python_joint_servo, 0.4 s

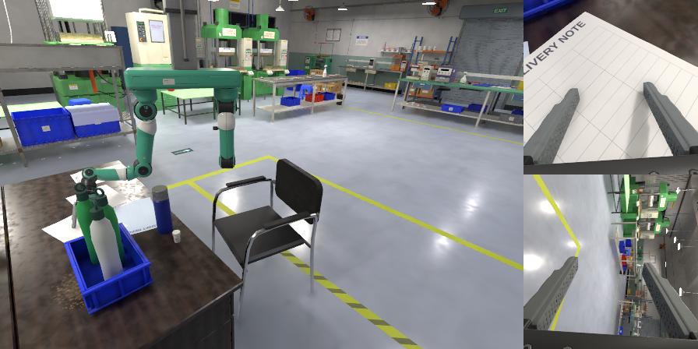R joints 16 -13 141 1 -51 97, 394 -307 941, 94 -25 -22, 17 -19 97, 80. L joints 94 4 93 131 86 78, -206 512 716, -76 9 -64, 12 99 0, 80. Torso joints 180. Base. Camera -1415 154 1474, 84 -34 -43, -36 -93 4
right.servo_j([0.273, -0.220, 2.466, 0.013, -0.894, 1.696])
right.gripper.move(0.080)
left.servo_j([1.645, 0.065, 1.629, 2.287, 1.500, 1.353])
left.gripper.move(0.080)
torso.move(0.180)
base.move(0.000, 0.000, 0.000)

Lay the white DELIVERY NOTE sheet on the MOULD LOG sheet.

right.servo_j([0.276, -0.218, 2.466, 0.017, -0.896, 1.693])
left.servo_j([1.644, 0.054, 1.615, 2.287, 1.476, 1.368])
left.gripper.move(0.065)
